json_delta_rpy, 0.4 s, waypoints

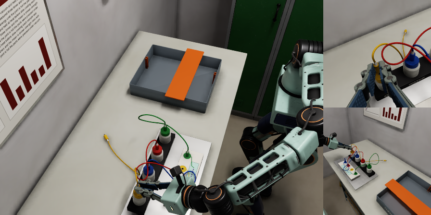R 447 591 140, 84 -16 -52, -20 -98 -2, 11. Base. Camera 218 1066 1105, 22 -63 -74, -94 -33 0

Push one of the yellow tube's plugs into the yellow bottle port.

{"arm": {"position": {"x": 0.0, "y": -0.4, "z": -10.5}, "rotation": {"roll": 0.0, "pitch": 0.0, "yaw": 0.6}, "grip": 0.00}, "base": {"forward": 0.0, "left": 0.2, "turn_left": 0.0}}
